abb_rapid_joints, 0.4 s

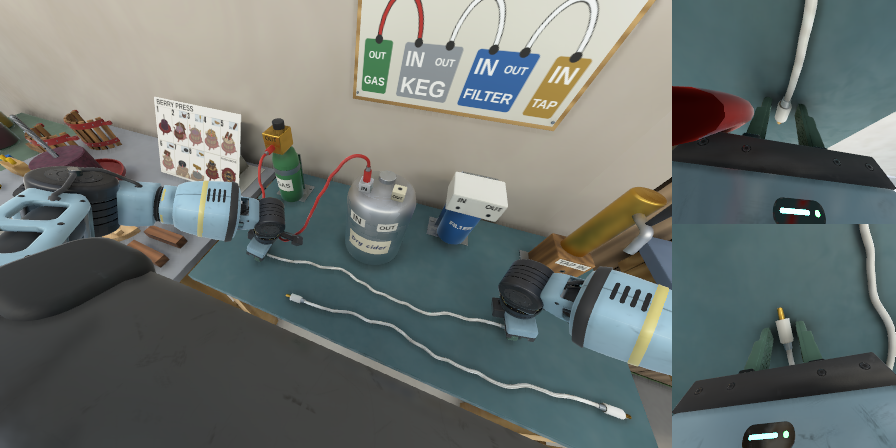R joints 101 42 -113 96 64 -80 151, 474 -317 15, 2 -37 -93, -100 -5 0, 34. L joints 93 54 -103 102 59 -83 -30, 435 379 15, -2 37 -93, -100 -5 0, 34. Torso joints 438. Base. Camera 167 28 605, 60 23 -77, 37 -93 0
T_ROB_R: MoveAbsJ [100.5,41.6,-112.7,95.7,64.0,-79.6,151.0], vmax, fine, tool0;
T_ROB_R: g_MoveTo 33.7;
T_ROB_L: MoveAbsJ [92.6,54.4,-103.2,102.3,58.5,-82.6,-29.8], vmax, fine, tool0;
T_ROB_L: g_MoveTo 33.6;
Set_torso [438.4];
Set_base [0.0,0.0,0.0];

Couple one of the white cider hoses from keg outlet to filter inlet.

T_ROB_R: MoveAbsJ [100.4,41.5,-112.7,95.5,63.8,-79.4,151.1], vmax, fine, tool0;
T_ROB_R: g_MoveTo 0.0;
T_ROB_L: MoveAbsJ [92.6,54.4,-103.3,102.2,58.5,-82.5,-29.8], vmax, fine, tool0;
T_ROB_L: g_MoveTo 0.0;
Set_base [0.1,0.0,0.0];
